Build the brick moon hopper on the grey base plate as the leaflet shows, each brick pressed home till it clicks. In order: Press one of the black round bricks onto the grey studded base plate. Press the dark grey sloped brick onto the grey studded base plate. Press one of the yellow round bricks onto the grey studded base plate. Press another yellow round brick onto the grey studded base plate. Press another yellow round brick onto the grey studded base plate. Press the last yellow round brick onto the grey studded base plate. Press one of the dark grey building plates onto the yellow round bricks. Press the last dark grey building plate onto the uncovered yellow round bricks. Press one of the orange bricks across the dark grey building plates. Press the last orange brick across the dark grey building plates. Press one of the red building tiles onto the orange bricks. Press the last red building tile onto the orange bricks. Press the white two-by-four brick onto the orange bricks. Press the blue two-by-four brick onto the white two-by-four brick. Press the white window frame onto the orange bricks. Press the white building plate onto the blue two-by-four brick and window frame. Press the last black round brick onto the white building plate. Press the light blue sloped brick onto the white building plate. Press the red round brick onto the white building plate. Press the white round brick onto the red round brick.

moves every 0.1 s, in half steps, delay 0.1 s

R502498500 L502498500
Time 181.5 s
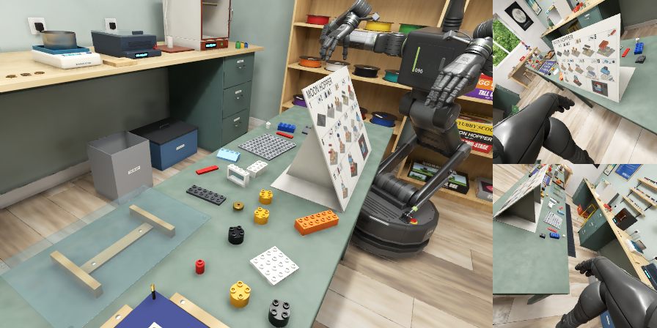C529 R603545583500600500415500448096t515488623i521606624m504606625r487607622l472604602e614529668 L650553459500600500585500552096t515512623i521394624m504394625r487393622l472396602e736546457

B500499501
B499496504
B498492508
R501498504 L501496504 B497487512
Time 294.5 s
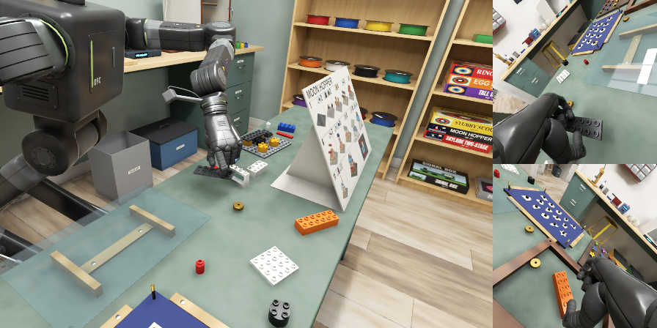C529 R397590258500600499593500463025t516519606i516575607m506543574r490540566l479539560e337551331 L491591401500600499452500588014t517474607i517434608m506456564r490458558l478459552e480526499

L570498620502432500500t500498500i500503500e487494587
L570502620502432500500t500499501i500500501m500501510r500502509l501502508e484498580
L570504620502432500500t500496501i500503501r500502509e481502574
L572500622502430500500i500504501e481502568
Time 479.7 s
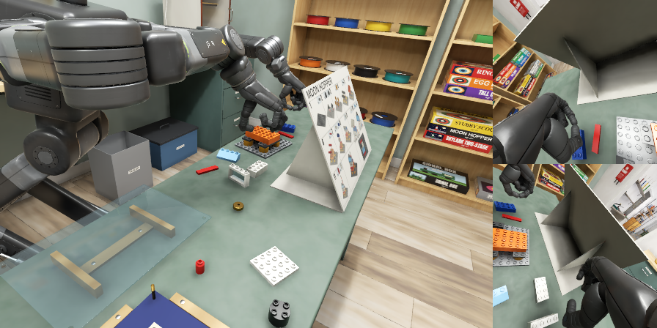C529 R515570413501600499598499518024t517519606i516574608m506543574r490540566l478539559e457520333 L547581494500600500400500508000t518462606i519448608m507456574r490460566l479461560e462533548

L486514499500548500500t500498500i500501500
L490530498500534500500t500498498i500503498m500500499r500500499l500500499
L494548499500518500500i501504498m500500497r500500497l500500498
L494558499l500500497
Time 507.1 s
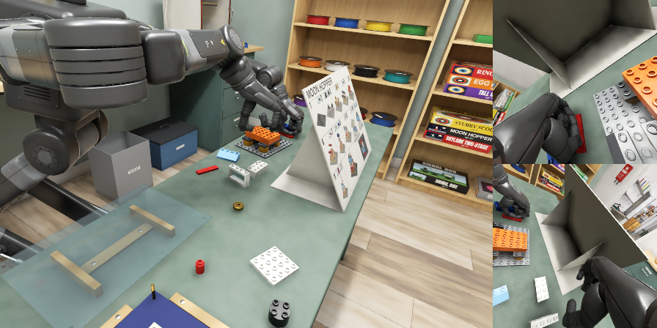C529 R515570413501600499598499518024t517519606i516574608m506543574r490540566l478539559e458520333 L549604492500600499410501544000t517461605i520450606m506456567r490459560l478460554e461544547

L519510485m500499498r500499498
L505510493t501496499l500499499
L499508496
L496498497
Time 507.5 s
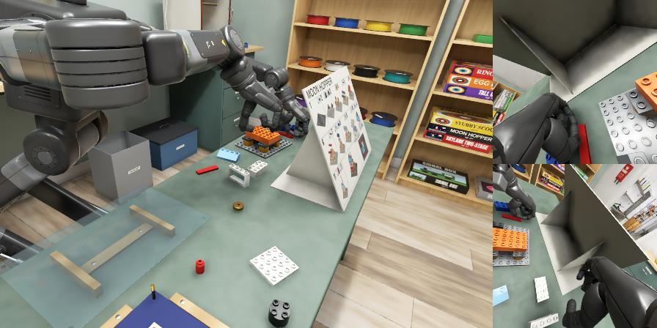C529 R515570413501600499598500518024t517519606i516574608m506543574r490540566l478539559e458520333 L553604490500600499410500544000t517460605i519450606m506455565r490458558l478458553e464544542

L495484497
L495468497t501501500i500498500m500500502r500500501l501501501
L496456497t500507501i499490501m500499504r500500502l501502503
L496468497t500511501i498484501m500500505r500502506l501502506
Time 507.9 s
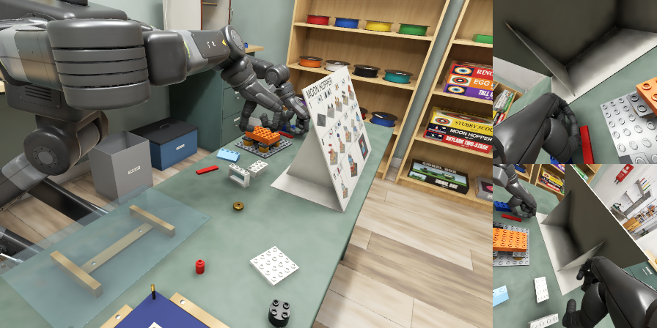C529 R515570413501600499598500518024t517519606i516574608m506543574r490540566l478539559e458520333 L553601490500600500410500544000t518461606i519448607m506455566r490458558l478459553e464543543

Lt499511501r500500504
Lt500508500m500500503r500500504l500501504
Lt500504500m500501504r500500502l500500502
Lm500501504r500500502
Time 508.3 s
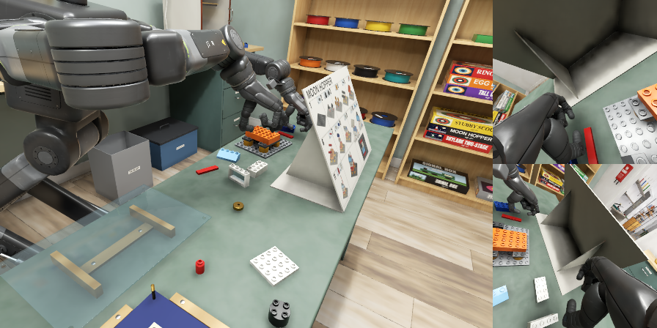C529 R515570413501600499598499518024t517519606i516574608m506543574r490540566l478539559e457520333 L553598490500600500410500544014t517473606i517433608m506455571r490459564l479461559e464542543

L495496497r500501501
L495488497r500501501e505494495
L496474499500494500500
L496456499500486500500
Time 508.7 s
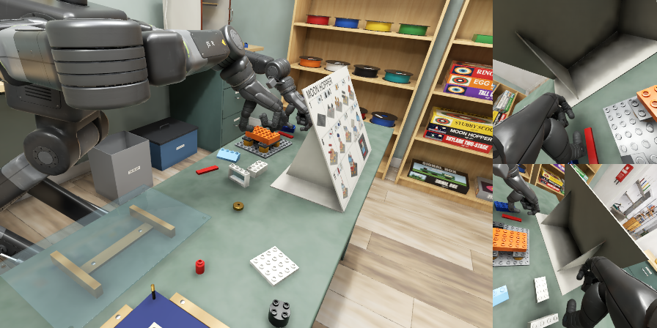C529 R515570413501600499598500518024t517519606i516574608m506543574r490540566l478539559e458520333 L553596490500600500410500544014t517474607i517433608m506456574r490460566l478461560e464541543

L496452497500472500500
L495460495500456500500
L495478497502444500500
L495492497502438500500
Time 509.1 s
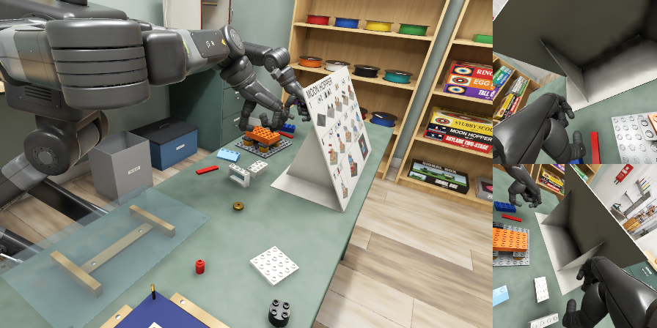C529 R515570413501600499598499518024t517519606i516574608m506543574r490540566l478539559e458520333 L553588490500600499402500522014t517474607i517433608m506456574r490460566l479461560e465536544

L496498497502434500500e521494467
L496500497500432500500
L495500497500432500500
L495502497500432500500
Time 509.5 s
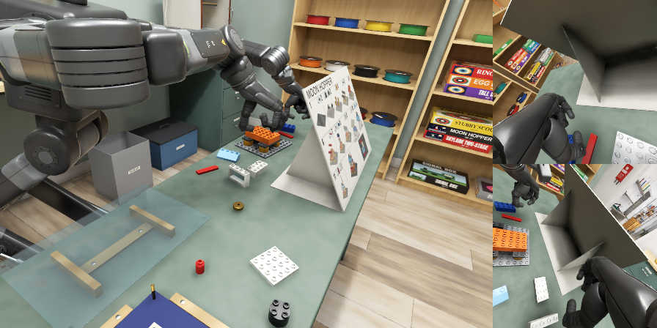C529 R515570413501600499598499518024t517519606i516574608m506543574r490540566l478539559e457520333 L552587490500600500403500477014t517474607i517433608m506456574r490460566l479461560e468534539

L495500497500432500500
L495500497502436500500e528502440
L496502497502446500500
L496502497502458500500
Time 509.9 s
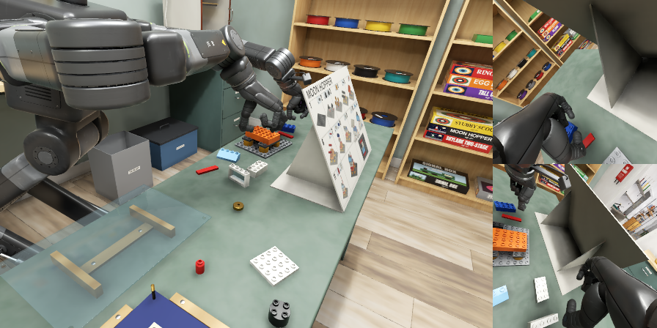C529 R515570413501600499598500518024t517519606i516574608m506543574r490540566l478539559e458520333 L552587490500600500423500436014t517474607i517433608m506456574r490460566l479461560e473535530

L496508499500474500500
L496516499500488500500
L496520499
L496518497
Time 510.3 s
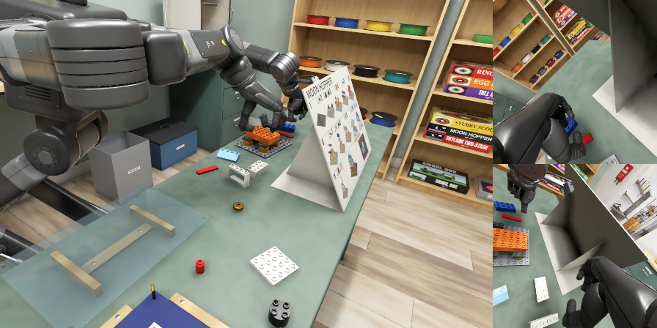C529 R515570413501600499598499518024t517519606i516574608m506543574r490540566l478539559e458520333 L552589490500600500435500424014t517474607i517433608m506456574r490460566l479461560e475535524

L496512497
hold
hold
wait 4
L496492497t500495500i501505500
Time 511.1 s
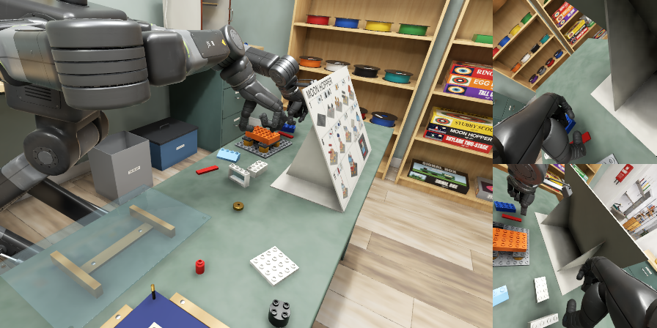C529 R515570413501600499598500518024t517519606i516574608m506543574r490540566l478539559e458520333 L552591490500600500434500424014t517474607i517433608m506456574r490460566l479461560e475537524

L496482499500502500500
L496464499500510500500i500505500
L494452501500520500500t500498500i500505500e494476521
L489454502500536500500i500505500e486476538
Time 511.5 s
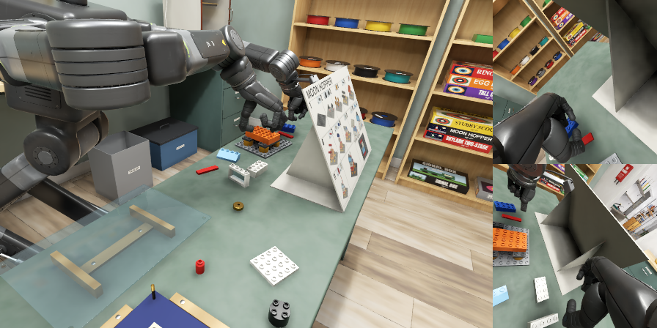C529 R515570413501600499598500518024t517519606i516574608m506543574r490540566l478539559e458520333 L552586490500600500431500427007t517469607i518438608m506456574r490460566l479461560e475535525

L487466504500552500500t500498500i501506500e477486553
L485486503500562500500t500497500i501506500e472498560
L485496503500566500500t500496500i501506500
L483500505500566500500i500505499
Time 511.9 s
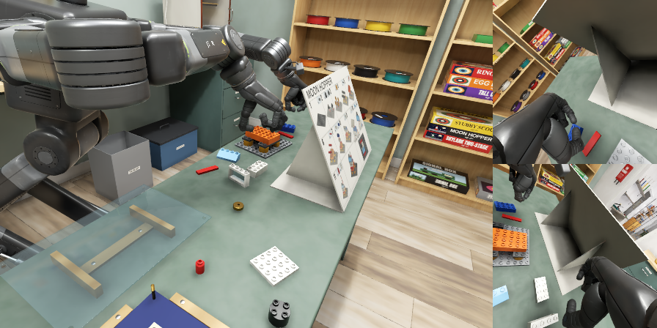C529 R515570413501600499598500518024t517519606i516574608m506543574r490540566l478539559e458520333 L550581491500600500410500457001t517466607i519445608m506456574r490460566l479461560e471531535

L483500505498566500500t500497499i500503499
L483500505498568500500t500497500
L485500505500568500500t500497500
L485500503500566498500t500496500e478504528
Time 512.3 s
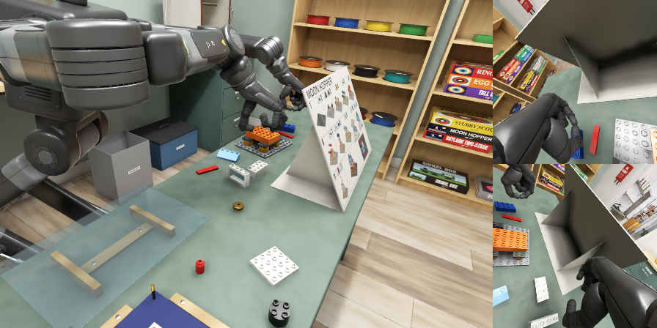C529 R515570413501600499598499518024t517519606i516574608m506543574r490540566l478539559e458520333 L547581493500600500400500502000t518463607i519448608m506456574r490460566l479461560e464532546

L485504503500560500500t500495500
L489514504500546500500t500499499
L489528502500532500500t500498498i500503498m500500498r500500499l500500499
L492548500500518500500i501504498m500500497r500500497l501500497
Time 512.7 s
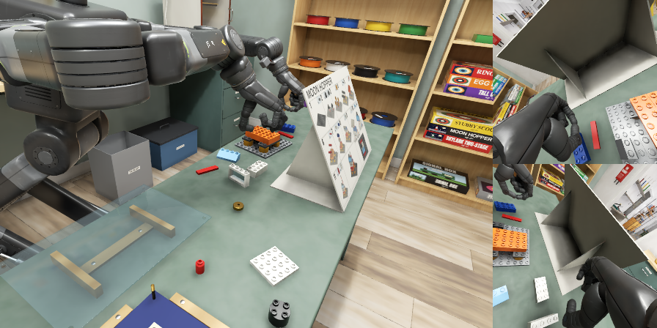C529 R515570413501600499598499518024t517519606i516574608m506543574r490540566l478539559e458520333 L545582494500600500408500539000t517460607i519448608m506456574r490460566l479461560e460533551

L494558499m500500497
L496550497m500500497r500500497l501500497
L496532497m500500497r500499498l500499498
L496512497i500502499
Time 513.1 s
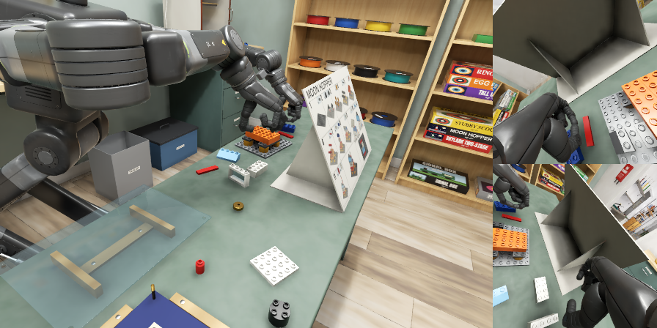C529 R515570413501600499598500518024t517519606i516574608m506543574r490540566l478539559e458520333 L545592494500600500410500544000t517460606i520449607m507456570r490460562l479461556e459538551

Lr500499499
L496500497
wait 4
Lt500498499
Li500501499
hold
Lt501499499
hold
L496508497
L498522498
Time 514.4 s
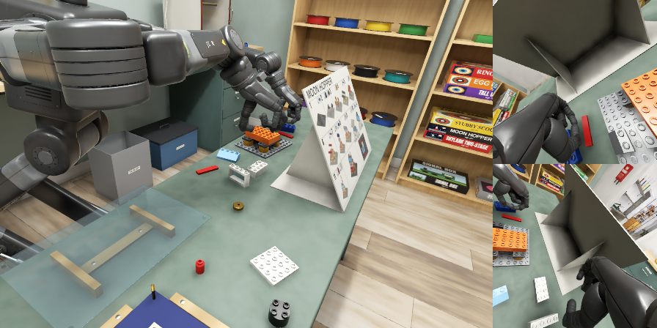C529 R515570413501600499598500518024t517519606i516574608m506543574r490540566l478539559e458520333 L545593494500600500410500544000t518461606i519449607m507456569r490459561l479460555e459538551

L498534498500502500500
L496542497t500498499
L495540497
L496534497
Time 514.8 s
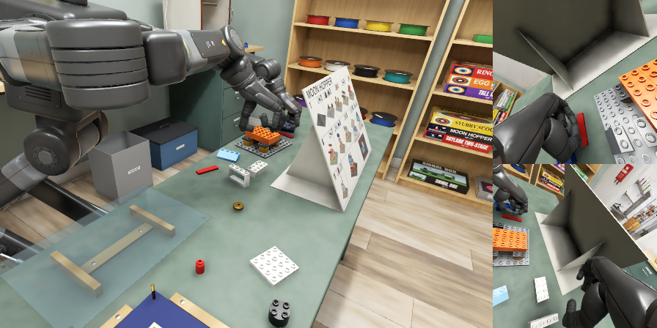C529 R515570413501600499598500518024t517519606i516574608m506543574r490540566l478539559e458520333 L545600494500600500410500544000t518461606i519449607m507456569r490459561l479460555e459541550

L496526499e506510491
L496520497
L501512496
L505512493i500501500
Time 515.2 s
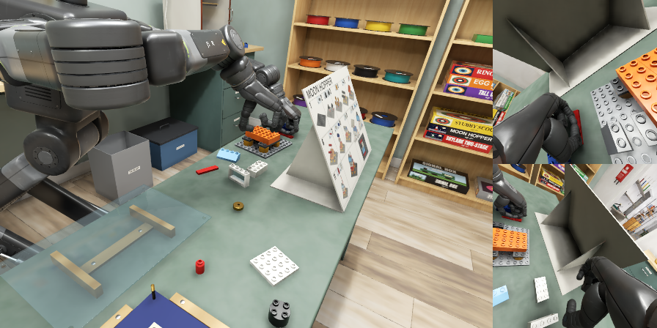C529 R515570413501600499598499518024t517519606i516574608m506543574r490540566l478539559e458520333 L545604494500600500410500544000t518461606i519450606m507456569r490459561l479460555e459543550

L517510487t500496499i500502500m500500499r500499499l500500499
L530510481m500500497r500499498l500500498
L534510480i500503500r500499498
L525510485r499499498l500499498
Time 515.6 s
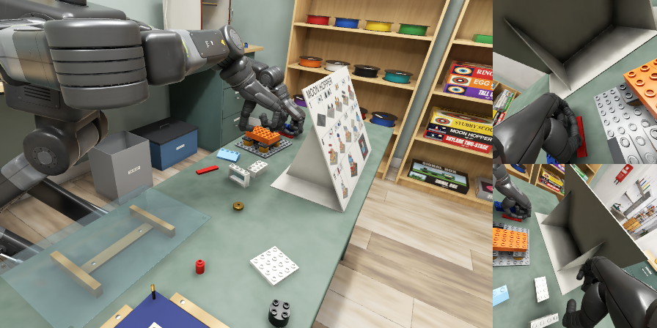C529 R515570413501600499598499518024t517519606i516574608m506543574r490540566l478539559e458520333 L550604492500600499410501544000t517461605i520450606m507456567r490458560l478460554e462543546

L512510490m500499498
Lr500500499
L496504497r500500499
L496492497
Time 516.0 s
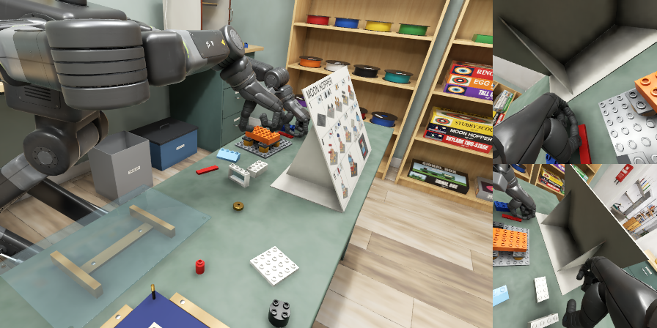C529 R515570413501600499598500518024t517519606i516574608m506543574r490540566l478539559e458520333 L553604490500600500410500544000t517461605i519450607m507455564r490458558l478459553e465544542

L496476497t501497499i500501499m500501501
L496460497t500503500i499493500m500500502r500500502l500500502
L495462497t500510500i498485500m500501507r500502506l501502506
L495478497t500512502i498484501m500501504r500501504l500501504
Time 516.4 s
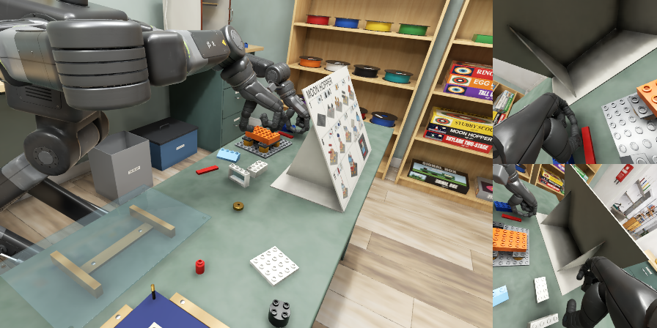C529 R515570413501600499598500518024t517519606i516574608m506543574r490540566l478539559e458520333 L553599490500600500410500544000t517462606i519446607m507456566r490458559l478459554e465542543

Lt500510502m500500503
Lt500505500m499500505r500500502l500500502
hold
Lr500500502
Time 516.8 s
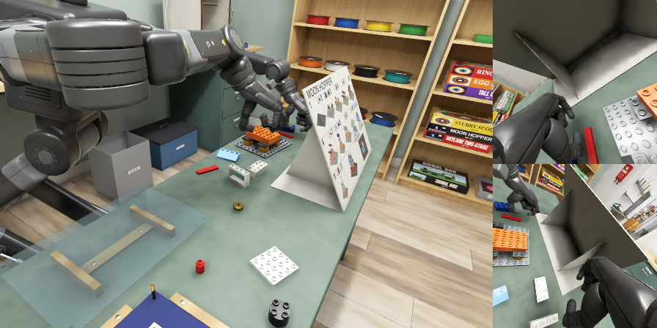C529 R515570413501600499598499518024t517519606i516574608m506543574r490540566l478539559e458520333 L553598490500600500410500544014t517473607i517433608m506456573r490459563l478460558e465541543

L496494497r500500502
L496484497500498500500
L496464497500490500500r500501501l501501501e505482497
L494452499500480500500r500501501
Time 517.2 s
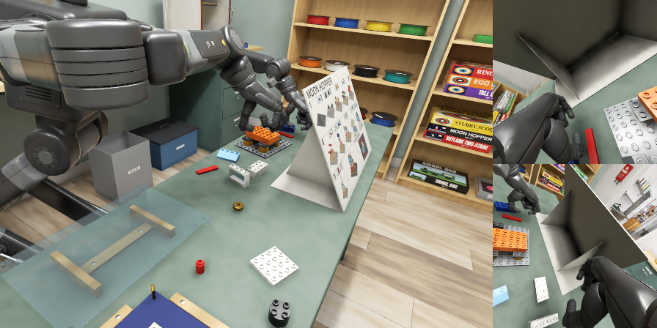C529 R515570413501600499598500518024t517519606i516574608m506543574r490540566l478539559e458520333 L553596490500600500410500543014t517474606i517432608m506457575r490459565l478460559e465541543

L495454497500464500500
L495468497500450500500
L496484497502438500500
L496494497502434500500
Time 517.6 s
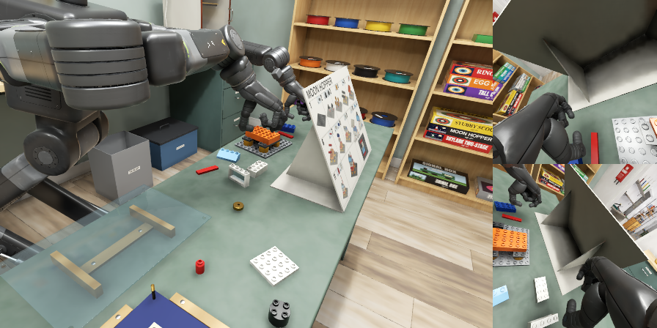C529 R515570413501600499598499518024t517519606i516574608m506543574r490540566l478539559e458520333 L553587490500600499401500517014t517474606i517432608m506457575r490460566l479461560e465535544

L495502495500432500500
L495502497500432500500e525498458
L495502497500432500500
L496498497502434500500
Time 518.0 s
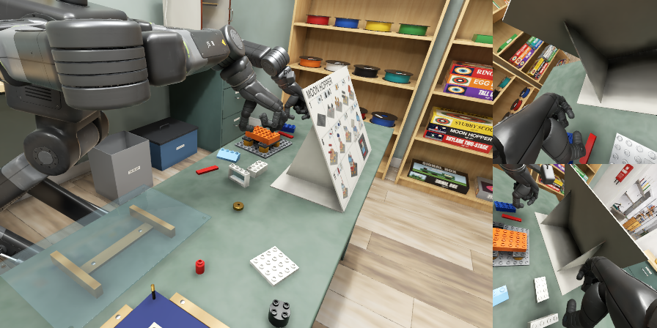C529 R515570413501600499598500518024t517519606i516574608m506543574r490540566l478539559e458520333 L552587490500600500404500470014t517474606i517432608m506457575r490460566l479461560e469534538

L495500497502436500500
L495500497500440500500
L496502499500452500500
L496506499500466500500
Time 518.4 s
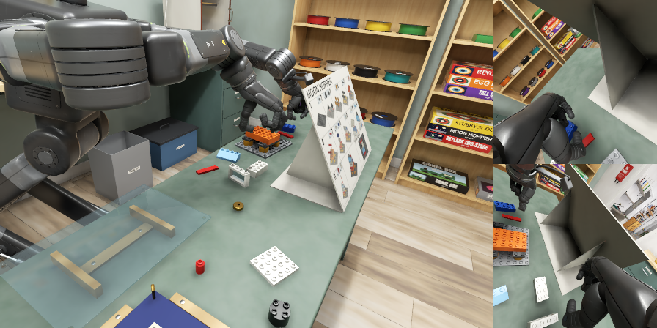C529 R515570413501600499598500518024t517519606i516574608m506543574r490540566l478539559e458520333 L552587490500600500426500433014t517474606i517432608m506457575r490460566l479461560e473534528

L496514499502482500500e509504475
L496520497
L498518498500498500500
L496514497
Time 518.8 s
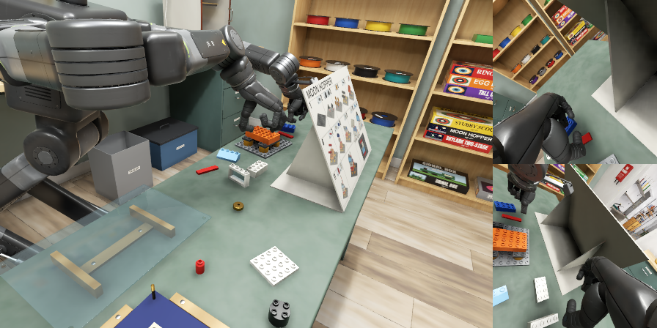C529 R515570413501600499598500518024t517519606i516574608m506543574r490540566l478539559e458520333 L552590490500600500434500425014t517474606i517432608m506456575r490460566l479461560e475535524

hold
hold
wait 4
L496494499t500495500i500506500
L496484499500502500500
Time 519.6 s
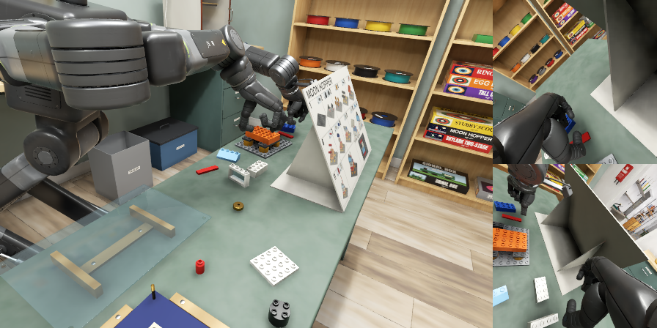C529 R515570413501600499598499518024t517519606i516574608m506543574r490540566l478539559e458520333 L552591490500600500434500425014t517474606i517432608m506457575r490460566l479461560e475536524

L496464499500510500500i501506500
L494450501500520500500i501506499
L489454502500536500500t500499500i501506499
L485470501500550500500t500498500i500506500
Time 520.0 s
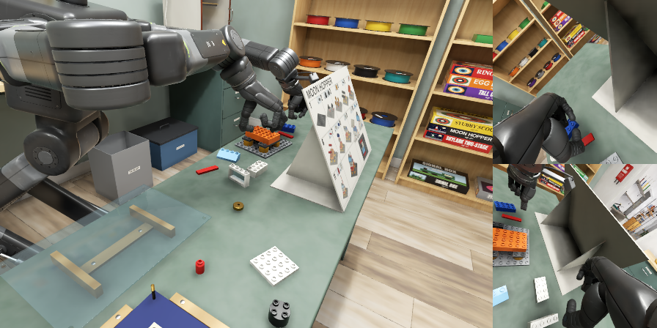C529 R515570413501600499598500518024t517519606i516574608m506543574r490540566l478539559e458520333 L552585490500600500429500429006t517469606i518439608m506457574r490460566l479461560e474533526

L485486503500562500500t500497500i500505500e472496560
L485494505500566500500t500496500i500505500e468498561
L485500505500568500500t501496500i501505499e466504557
L483500505500568500500t500496500e468508551
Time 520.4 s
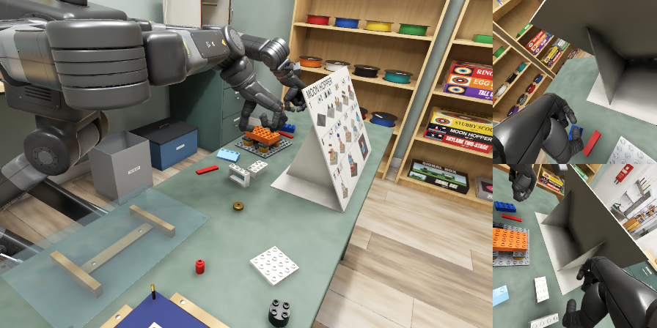C529 R515570413501600499598500518024t517519606i516574608m506543574r490540566l478539559e458520333 L549581491500600500408500462000t517466607i519445608m506457574r490460566l479461560e469531538

L483502505500568500500t500497500e469512545
L485500505498568500500t500497500e472512537
L485500505498566500500t500496500i500501500e476512530
L485502505500560500500t500495500e481512523
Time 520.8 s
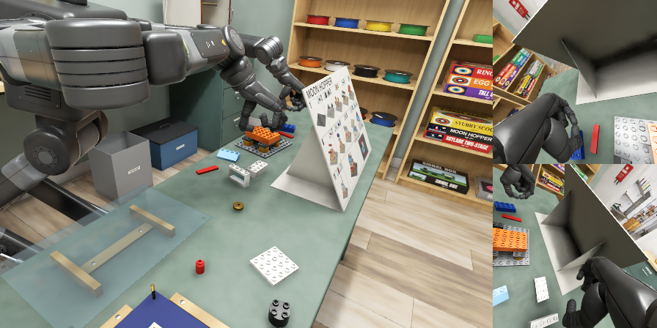C529 R515570413501600499598499518024t517519606i516574608m506543574r490540566l478539559e457520333 L547581493500600500400500509000t517462607i519448608m506457574r490460566l479461560e462531547

L487514504500546500500t500499499e489516512
L490528500500532500500t500498498i500504498m500500498r500500498l500499498
L494546499500518500500m500500497r500500497l500500497
L494560499m500500497r500500497
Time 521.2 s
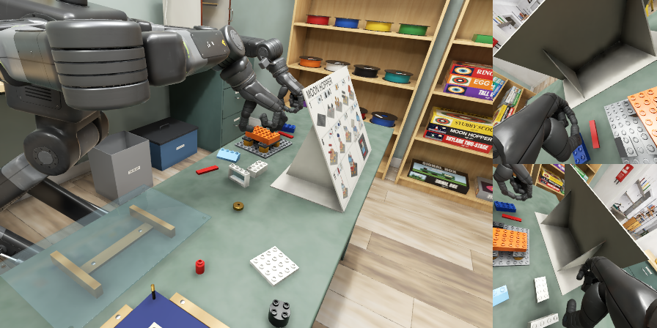C529 R515570413501600499598500518024t517519606i516574608m506543574r490540566l478539559e458520333 L545583494500600500409500541000t517460607i519448608m506457574r490460566l479461559e459533551

L495552497m500500497r500500497l500500498
L496532497m500500497r500499498l500499498
L496512497r500499498
hold
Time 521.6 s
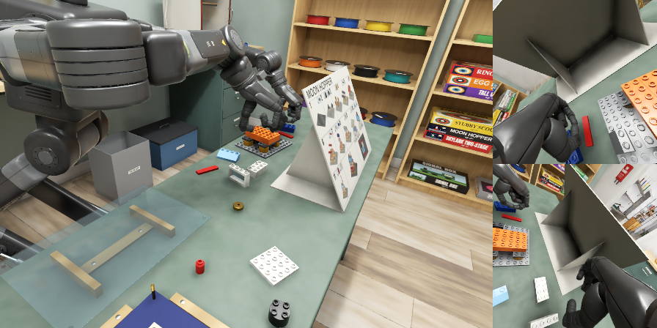C529 R515570413501600499598500518024t517519606i516574608m506543574r490540566l478539559e458520333 L545593494500600500410500544000t517460607i519449608m506456570r490460562l478461556e459538551

Li501502499
hold
Lm500500499
Li500501499
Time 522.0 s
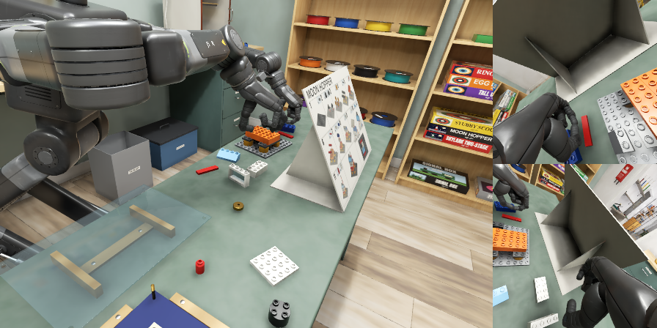C529 R515570413501600499598500518024t517519606i516574608m506543574r490540566l478539559e458520333 L544593494500600500410500544000t517460606i520449608m506456569r490459561l478460555e459538551

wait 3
L498514498t501498499
L498528500
L498540500
L496542497
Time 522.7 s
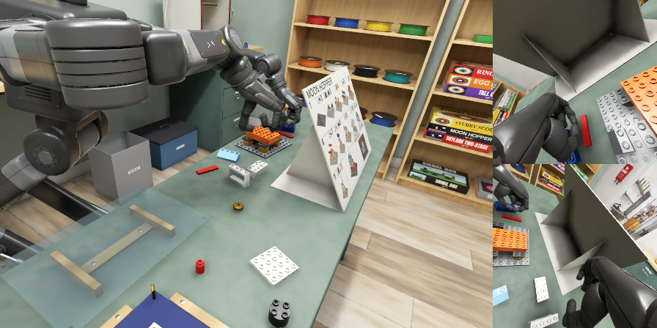C529 R515570413501600499598499518024t517519606i516574608m506543574r490540566l478539559e458520333 L545596494500600500410500544000t517460606i520449608m506456568r490459561l478460555e459539551

L495538497
L496530497
L496522497
L499518496e506506491
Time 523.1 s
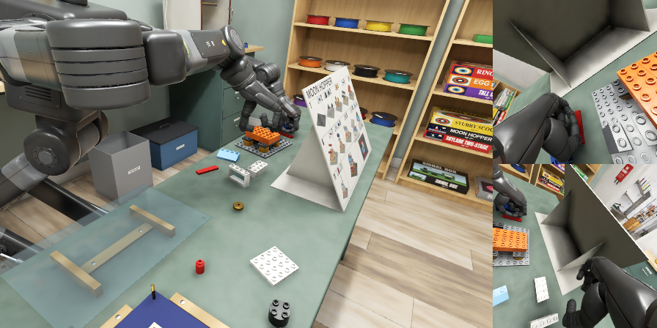C529 R515570413501600499598500518024t517519606i516574608m506543574r490540566l478539559e458520333 L545603494500600500410500544000t518460606i520449608m506456568r490459561l478460555e459543550

L503512496t500497498i500502499
L511512496i500503499m500499499r500499498l501499498
L527510497t500496498m500499498
L537510497m500499498r500499498l500499498
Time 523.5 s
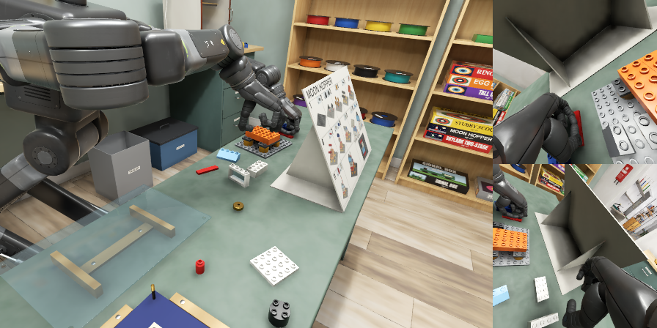C529 R515570413501600499598499518024t517519606i516574608m506543574r490540566l478539559e458520333 L546604494500600500410501544000t517461606i520450606m506456568r490459561l478460555e460543549

L533510498t501495499m500500498r500499498
L521510496l500500499
L509500498
L500498498m500500499
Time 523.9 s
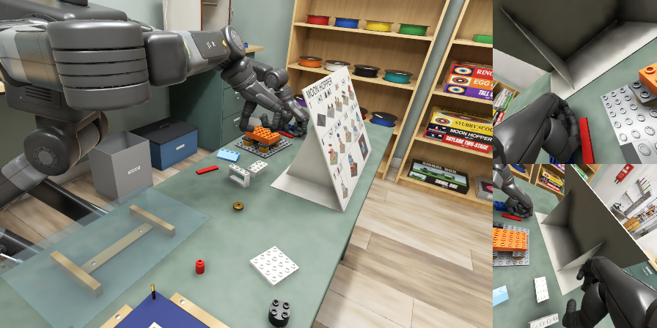C529 R515570413500600499598500518024t517519606i516574608m506543574r490540566l478539559e458520333 L553606494500600500410500544000t517460606i519450607m506456565r490458558l478459553e464544543

L496488497
L496476497
L496462497t500500499i500499499m500500502r500501501l500500501
L496458497t500507501i499490501m500502504r500501502
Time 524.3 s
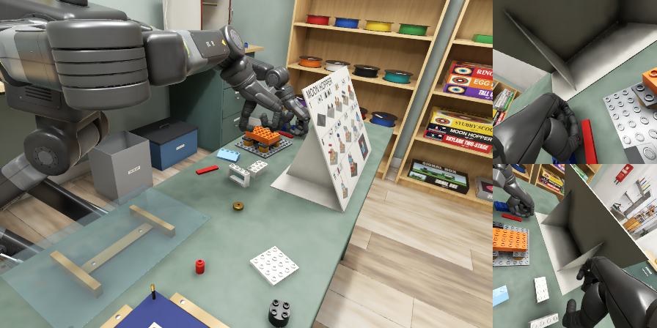C529 R515570413501600499598500518024t517519606i516574608m506543574r490540566l478539559e458520333 L554604494500600500410500544000t517460606i519449607m506456564r490458558l478459553e464543543

L496470497t500512501i498484500m500500506r500502507l500502505
Lt500512501m500500504l500501503
Lt500508500i499492500
Lm500500504r500500502l500500502
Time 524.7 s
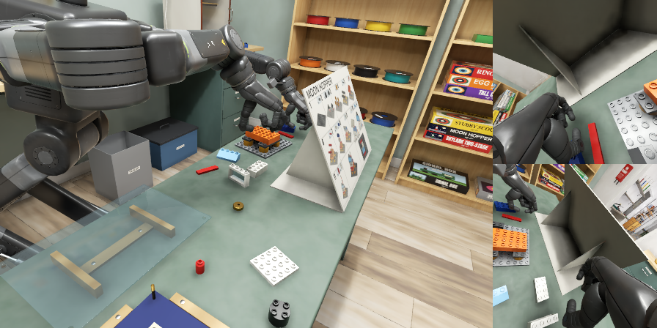C529 R515570413501600499598499518024t517519606i516574608m506543574r490540566l478539559e458520333 L554598494500600500410500544009t517470607i518435607m506456570r490460564l478461556e464541544

Lm500500504
L495496497
L495490497l501500502
L496474497500496500500
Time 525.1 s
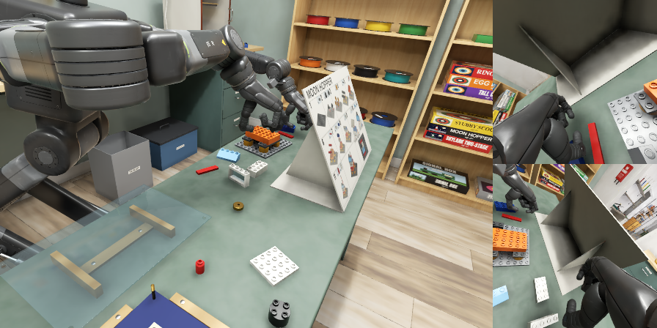C529 R515570413501600499598500518024t517519606i516574608m506543574r490540566l478539559e458520333 L554598494500600500410500544014t517474607i517432608m506456574r490460566l478461558e464541544

L496456497500486500500e505478497
L496450497500472498500
L496460499500456500500
L494478499500444500500
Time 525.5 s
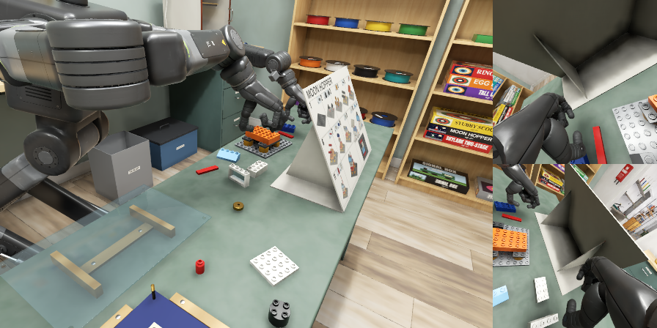C529 R515570413501600499598500518024t517519606i516574608m506543574r490540566l478539559e458520333 L554590494500600500406500535014t517474607i517432608m506456574r490460566l479461560e464536545

L495490497500438500500
L495498495502434500500
L495500495502432500500
L495500497500430500500e527496454
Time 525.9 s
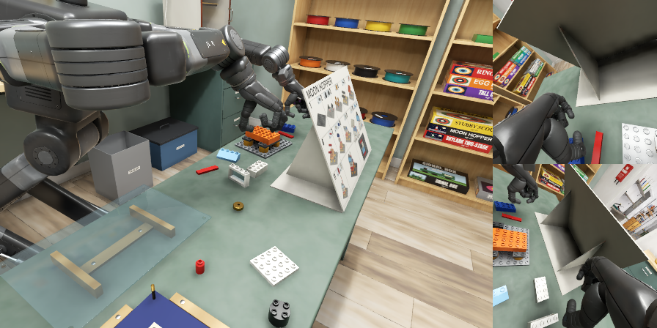C529 R515570413501600499598500518024t517519606i516574608m506543574r490540566l478539559e458520333 L553587494500600500400500495014t517474607i517432608m506456574r490460566l479461560e466534542

L495500497500432500500
L496500497500434500500
L495504497500436500500
L496502497500446500500
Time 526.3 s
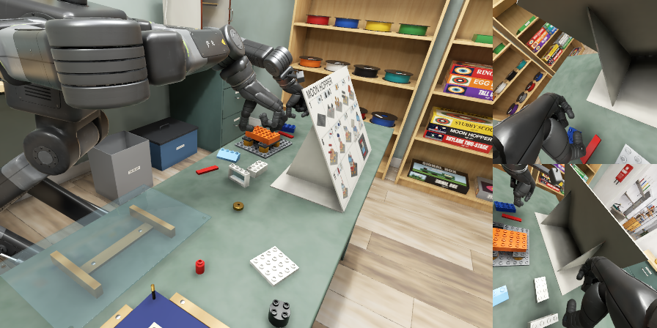C529 R515570413501600499598499518024t517519606i516574608m506543574r490540566l478539559e457520333 L553587494500600500414500449014t517474607i517432608m506456574r490460566l479461560e471533534

L496502497502460500500
L496508499502474500500
L494516499
L496520499500496500500
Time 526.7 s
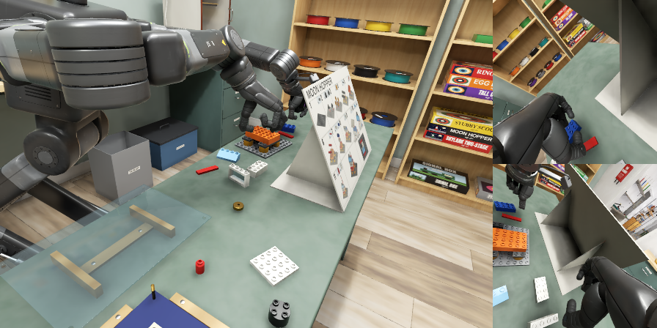C529 R515570413501600499598500518024t517519606i516574608m506543574r490540566l478539559e458520333 L553588494500600500433500426014t517474607i517432608m506456574r490460566l479461560e474534526

L496516497
L498512498
hold
L496502497
